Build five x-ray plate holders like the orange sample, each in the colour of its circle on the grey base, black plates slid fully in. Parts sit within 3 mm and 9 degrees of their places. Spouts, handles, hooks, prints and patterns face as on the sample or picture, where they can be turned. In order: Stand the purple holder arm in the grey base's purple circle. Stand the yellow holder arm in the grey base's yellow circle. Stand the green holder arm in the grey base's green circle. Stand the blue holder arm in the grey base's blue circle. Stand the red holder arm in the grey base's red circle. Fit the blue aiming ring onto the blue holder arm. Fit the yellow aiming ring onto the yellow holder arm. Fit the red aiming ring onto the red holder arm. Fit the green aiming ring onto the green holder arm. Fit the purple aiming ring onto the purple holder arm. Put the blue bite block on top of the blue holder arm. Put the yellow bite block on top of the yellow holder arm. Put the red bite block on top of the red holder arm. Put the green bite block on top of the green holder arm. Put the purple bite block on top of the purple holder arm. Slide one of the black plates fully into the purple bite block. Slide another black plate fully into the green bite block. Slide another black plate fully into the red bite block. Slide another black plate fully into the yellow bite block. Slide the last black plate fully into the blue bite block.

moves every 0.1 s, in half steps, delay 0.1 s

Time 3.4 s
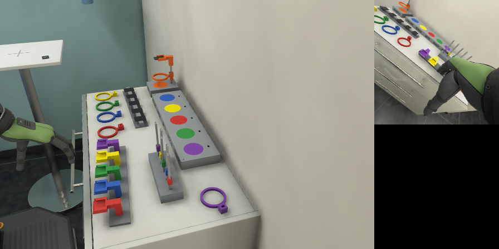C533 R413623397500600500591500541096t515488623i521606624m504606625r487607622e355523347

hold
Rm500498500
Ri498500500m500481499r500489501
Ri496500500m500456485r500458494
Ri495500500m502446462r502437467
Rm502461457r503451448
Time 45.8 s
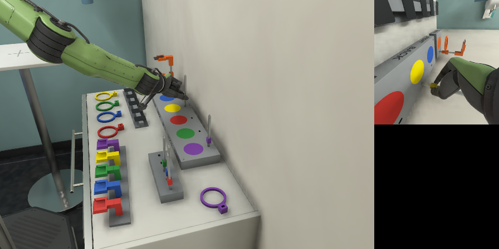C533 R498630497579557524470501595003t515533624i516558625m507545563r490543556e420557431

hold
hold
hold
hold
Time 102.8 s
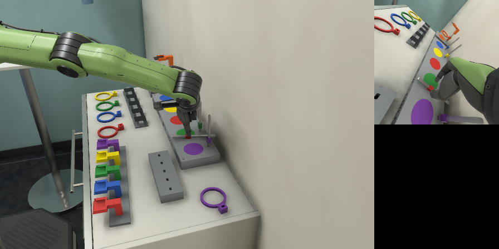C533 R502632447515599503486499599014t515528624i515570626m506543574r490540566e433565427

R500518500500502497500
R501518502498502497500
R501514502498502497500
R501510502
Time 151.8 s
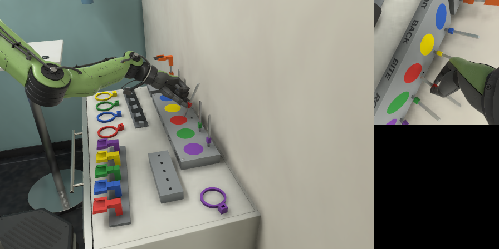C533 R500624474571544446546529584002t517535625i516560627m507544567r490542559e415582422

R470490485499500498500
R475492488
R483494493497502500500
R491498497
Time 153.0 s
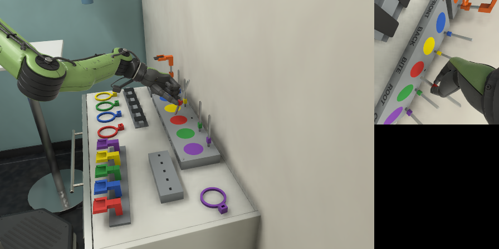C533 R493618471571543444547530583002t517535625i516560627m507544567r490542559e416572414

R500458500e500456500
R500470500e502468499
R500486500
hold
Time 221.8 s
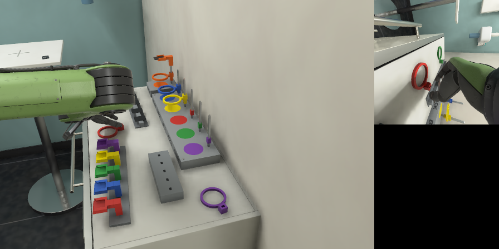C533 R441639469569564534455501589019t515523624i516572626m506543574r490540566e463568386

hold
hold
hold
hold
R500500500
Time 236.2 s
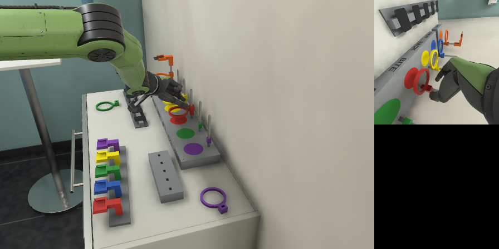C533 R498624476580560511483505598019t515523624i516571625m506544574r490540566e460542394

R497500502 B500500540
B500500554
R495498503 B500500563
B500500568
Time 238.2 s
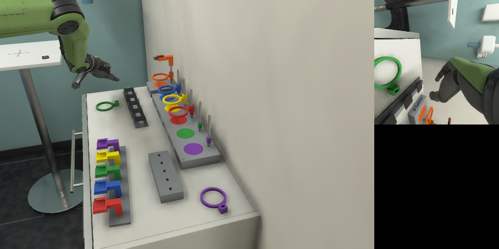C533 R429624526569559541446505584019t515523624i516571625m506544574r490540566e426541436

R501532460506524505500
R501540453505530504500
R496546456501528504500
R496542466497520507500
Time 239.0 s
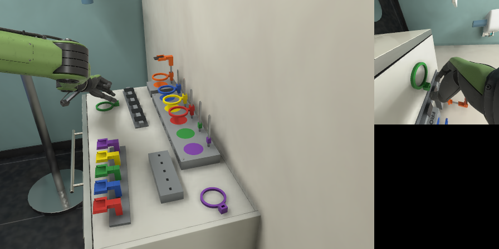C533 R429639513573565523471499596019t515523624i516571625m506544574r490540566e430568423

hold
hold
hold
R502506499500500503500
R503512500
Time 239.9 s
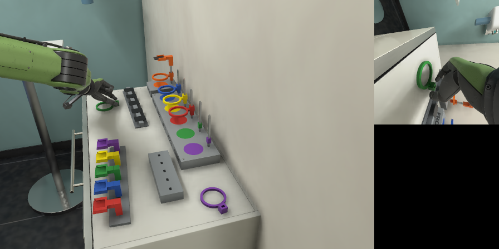C533 R430644513571567521471500596017t515524624i516570625m507544574r490540566e429572421

Rt500503500
Rt500503500i500497500
R498498501t500503500
Rt499503500i499498500
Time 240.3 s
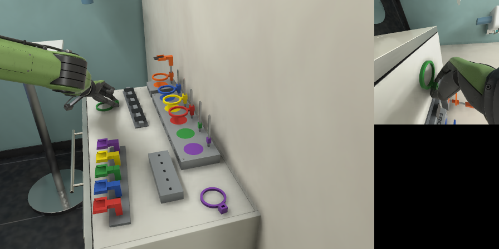C533 R430645513571567521471501596012t515529624i516567625m507544574r490540566e428574421

R500500500t499503500i499497500
Rt500503500
Rt500503500i500497500
Rt500503500i500497500
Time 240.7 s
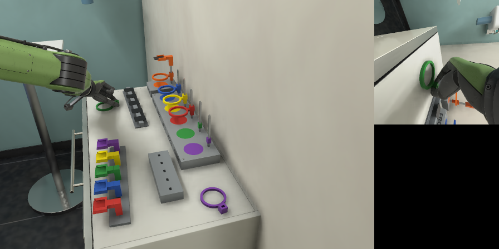C533 R430645513571567521471501596007t515532624i515564625m507544574r490540566e428574421

Rt500501500i500496500
Rt500502499i500498499
Rt501507498i501494498m500500497r500500498
R500492500t501511497i501491497r500500497e500490500
R500478500m500500497r500500497e500476500
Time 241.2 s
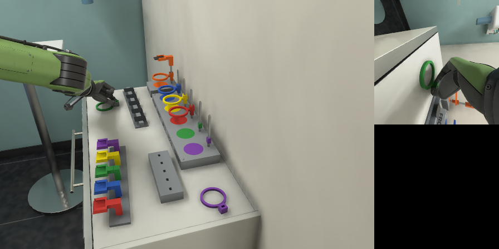C533 R430645513571567521471501596005t515533624i515563625m507544573r490541565e428573421

R500462500i501491497m500500497r500500497e501462502
R499450498i502490497m500500497r500500497e504450502
R499444498m500500497r500500497e505442504
R500448500t501510497m500500497r500500497e504448502
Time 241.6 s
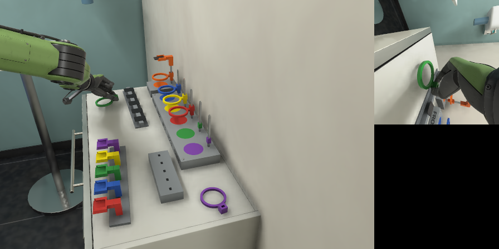C533 R430637513571567521471500596004t515534624i515562625m507544569r490541561e428566421

R500454500498500501500e501454502
R500456500m500500497r500501498e500456500
R500454500e500454500
R500452500m500500497r500501498e501454502
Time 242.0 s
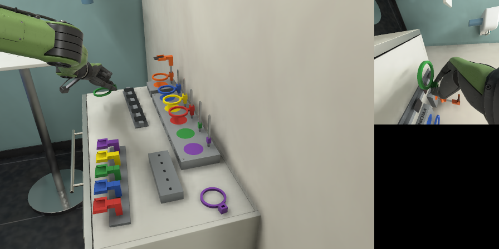C533 R430626513571567522471500596004t515534624i516562625m507544566r490541558e429553421

R500456500e500458500
R500464500e496468498
R500478500m500501499r500501499e496482498
hold
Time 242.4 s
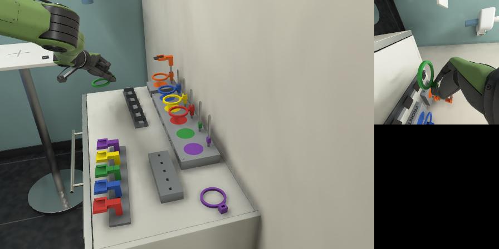C533 R431618513571567521471500596004t515534624i516562625m507544563r490542556e428547421

hold
R498500501
hold
hold
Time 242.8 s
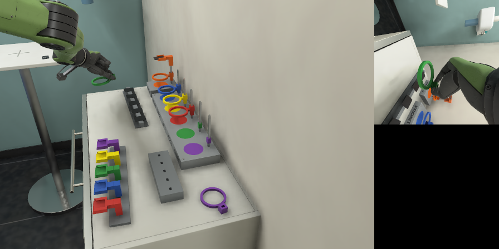C533 R431617513571568521471501596005t515534624i516562625m507545563r490543555e428546421

B500500497
B500500488
B500500474
R503500498 B500500460
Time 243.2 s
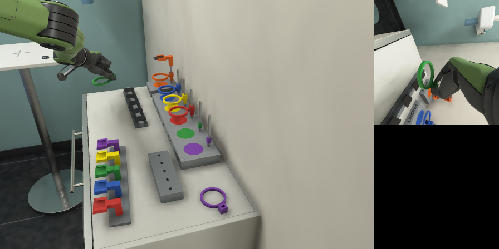C533 R432617512571568520472501596005t515534624i516562625m507545563r490543555e429546420

R505500497 B500500448
B500500439
R503498498 B500500432
B500500428
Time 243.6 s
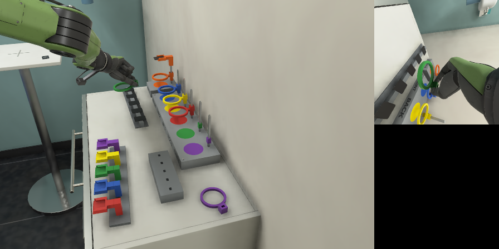C533 R458617497573568509487501599005t515534624i516562625m507545563r490543555e440546406

B500500426
R499500498 B500500428
Rt502510497 B500500432
B500500439
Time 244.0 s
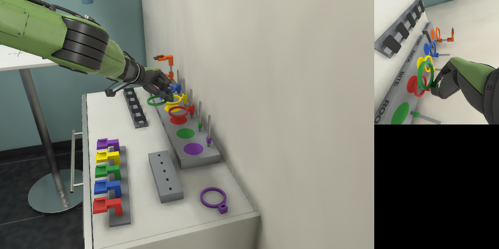C533 R491617468573568493509500600005t515534624i516562625m507545563r490543555e453545383

B500500449
R497498502 B500500461
B500500474
B500500488
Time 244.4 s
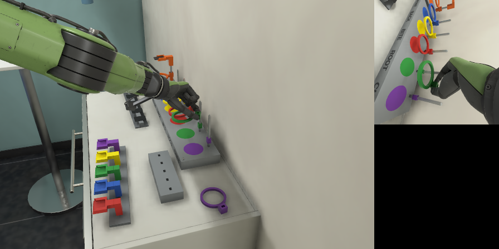C533 R509617443571568482524500597005t516534624i516562625m507545563r490543555e459545365

R496500505
hold
hold
hold
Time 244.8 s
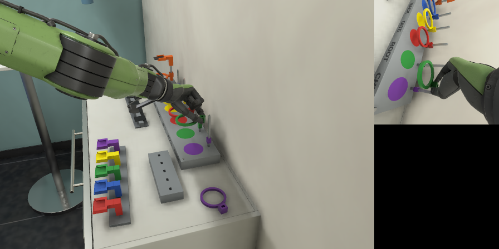C533 R511617440571568480527501596005t516534624i516562625m507545563r490543555e460546363

hold
R498492504498492497500
R497484509495484496500
R498478514494478495500
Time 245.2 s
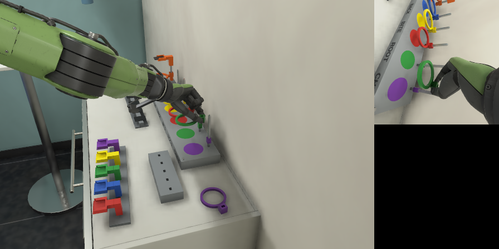C533 R511616441572567482523502597005t516534624i516562625m507545563r490543555e461544363

R497474517493472493500
R498472521490470492500
R497472524490470492500
R498470528491470494500
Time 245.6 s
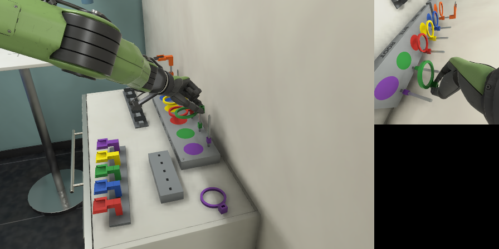C533 R511611444578562492505506600005t516534624i516562625m507545563r490543555e463537364

R500468532491468494500
R501470536493468497500
R500476539500470503500
R498494526504478509500
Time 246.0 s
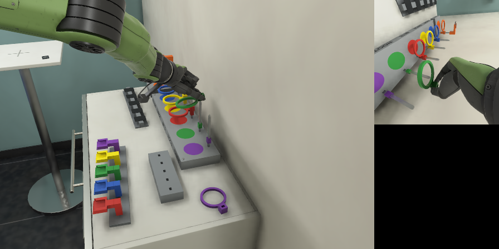C533 R511604452580559508482512598005t516534624i516562625m507545563r490543555e466527367

R496514508507488517500
R499522498510496518500
R502518499510502515500
R500512500
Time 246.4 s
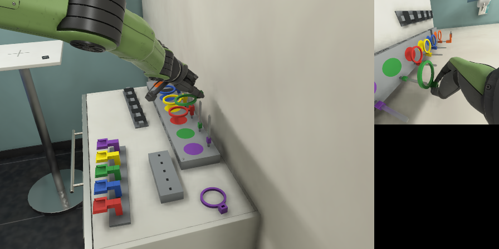C533 R510606456573566519470505595005t516534624i516562625m507545563r490543555e466529367

hold
R500500500500502500500
hold
R500500500500500500500
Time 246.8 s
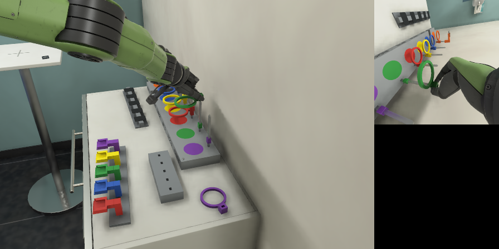C533 R510607455571568520472501596005t516534624i516562625m507545563r490543555e465532366

hold
hold
hold
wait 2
R497502500
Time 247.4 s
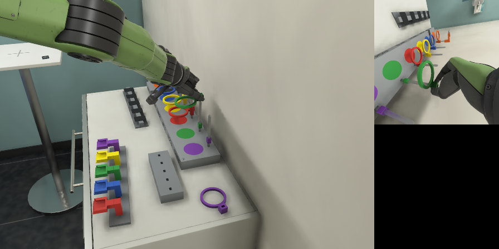C533 R511607456571568520472501596005t516534624i516562625m507545563r490543555e465532366

R497506500501500502500
R500508500503500500500
R503508500503500500500
R501508502503502500500
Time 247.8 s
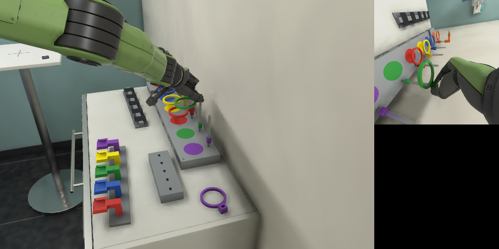C533 R510609455570568520472500596005t516534624i516562625m507545563r490543555e464534365

R501508502504502502500
R503508500
R503510500503500500500
R503512500
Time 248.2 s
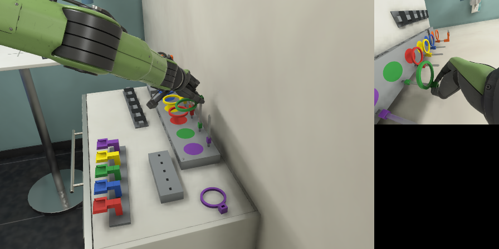C533 R511610456570568522473498596004t515534624i516562625m507545563r490543555e463537365

R500512500
R499512498499498498500
R499512498
R499510498
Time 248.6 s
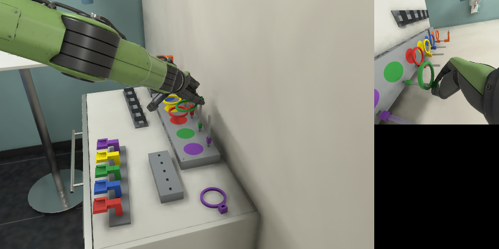C533 R511612456570567523472497596004t514534624i516562625m507545563r490543555e462540365

hold
hold
Rt505510497i501491497
hold
hold
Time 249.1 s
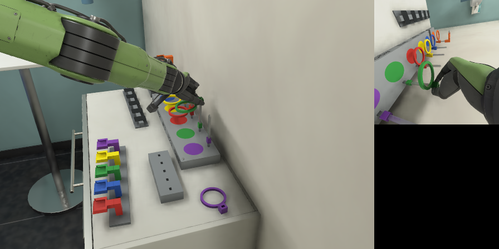C533 R510612456570567523472497596004t514534624i516563625m507545563r490543555e462540365

R500504497499498498500
hold
R502500499498498497500
R503498498498496497500
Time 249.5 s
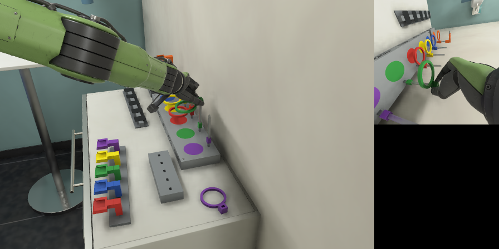C533 R511612456571567523471498596004t515535624i515563625m507545563r490543555e462540365

R503500498498498497500
R503502498t501509497
R500506497500502500500
R500508497501502502500
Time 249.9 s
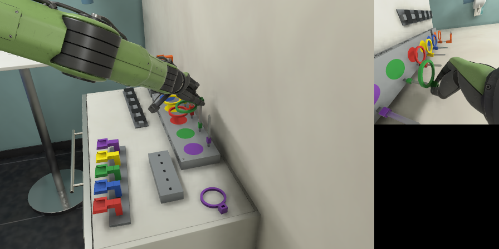C533 R511612456572566523470500595004t517535624i515563625m507545563r490543555e462540365

R500510500501502502500
R500512500501502502500
R499510498
R499508498
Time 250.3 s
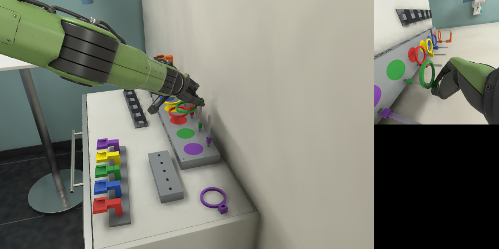C533 R511613456572566523471499596004t515535623i515563625m507545563r490543555e462541365

hold
R499506498
hold
hold
hold
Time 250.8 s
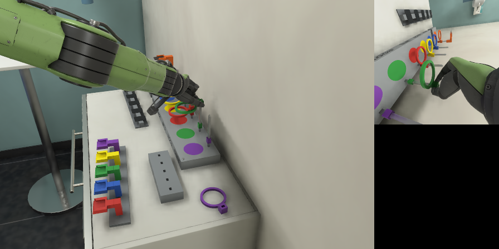C533 R511613455572566522471499596004t515535623i515563625m507545563r490543555e461542364

R502510499
R502522499e499520498
R500538500e500534500
R500552500e499550498
R502560499e494558499
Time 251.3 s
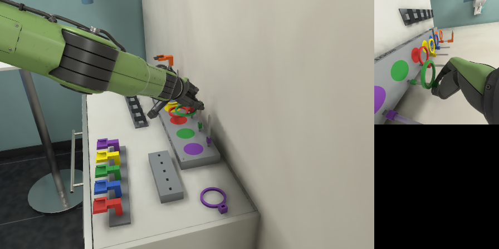C533 R511617455572566522471499596004t514535623i515563625m507545563r490543555e461546364

R502560499e494558499
R502550499e499548498
R502536499e504530499
hold
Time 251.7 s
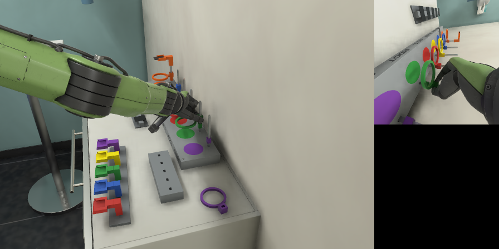C533 R511628455572566523471499596004t514535623i515563625m507545563r490543555e461557364

Rt504509498
R500506497
hold
hold
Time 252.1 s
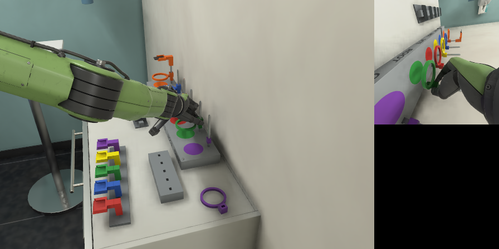C533 R511629455572566522471499596004t515534624i515563624m507545563r490543555e461558364

Rt502505499i501495499
Rt500500499i500499500
R499506498t500499500i500501500
R499502498497498500500t500497500i500503500
R496496498495496496500t500496500i500504500
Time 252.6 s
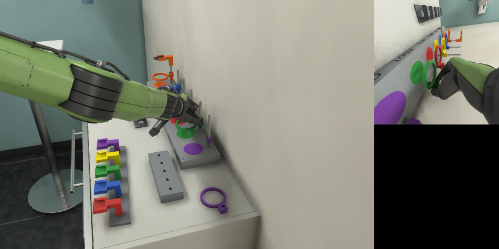C533 R511630455572566522471499596007t514533624i515564625m507545563r490543555e461558364

R488488496491494494500t500492500i500506500m500499503r500499503
R479482495487490492500t501492500m500499506r500499505
R472480495485490489500i500502501r500499506
R462484495487498492500m499500506r500499506
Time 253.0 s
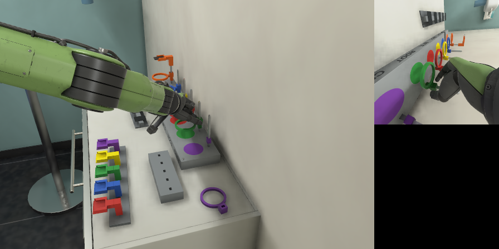C533 R508627454574564522466508594017t515525624i515570625m507544567r490542559e463553364

R454490493492510499500m499500506r500499505
R452492490497518502500t500499501m500499504
R454490486500520503500m500500502
R462492487502518503500i500500499m500500501r500500501
